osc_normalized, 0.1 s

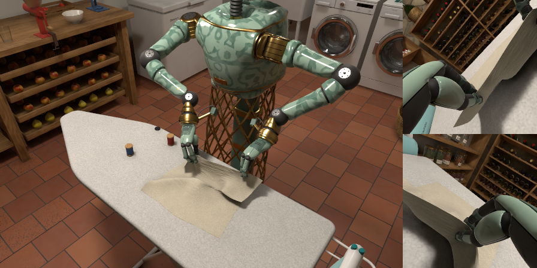R 405 118 945, 6 38 -92, 95 27 18, 0, tips 16 29 106, 18 42 105, 3 40 106. L 357 279 950, 31 -1 -95, -95 0 -31, 0, tips 15 -34 105, 16 -44 106, 4 -42 105. Camera 958 620 1618, -60 -52 -61, -65 76 0

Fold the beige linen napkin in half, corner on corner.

[-0.002, -0.014, 0.003, 0.004, -0.006, -0.012, 0.99, 0.000, 0.000, 0.000, 0.000, 0.000, 0.000, 0.000, 0.000, 0.000, 0.000, -0.002, 0.001, 0.000, 0.000, 0.000, 1.00, 0.000, 0.000, 0.000, 0.000, 0.000, 0.000, 0.000, 0.000, 0.000]
